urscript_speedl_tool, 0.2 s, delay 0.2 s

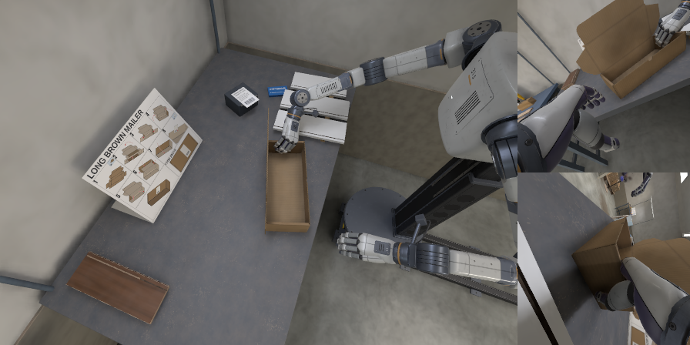R 94 954 676, -51 84 -18, 16 -12 -98, 4, tips 17 37 124, 20 57 125, 3 56 125, -12 57 121, -28 55 109. L 305 861 238, -21 95 22, 94 26 -23, 79, tips 15 0 124, 21 -94 125, 4 -94 125, -13 -95 121, -27 -94 107. Base. Camera 982, 0 86 50, 100 0 0

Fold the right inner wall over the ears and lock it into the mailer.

speedl(in_tool([0.000, 0.000, 0.000, 0.00, 0.00, 0.00]), a=5) # right
rq_move(255) # right
set_thumb([0.000, 0.000, 0.000]) # right
set_index([0.000, 0.000, 0.000]) # right
set_middle([0.000, 0.000, 0.000]) # right
set_ring([0.000, 0.000, 0.000]) # right
set_little([0.000, 0.000, 0.000]) # right
speedl(in_tool([0.000, 0.000, 0.000, 0.00, 0.00, 0.00]), a=5) # left
rq_move(46) # left
set_thumb([0.000, 0.000, 0.000]) # left
set_index([0.000, 0.000, 0.000]) # left
set_middle([0.000, 0.000, 0.000]) # left
set_ring([0.000, 0.000, 0.000]) # left
set_little([0.000, 0.000, 0.000]) # left
set_base([0.000, 0.000, 0.00])
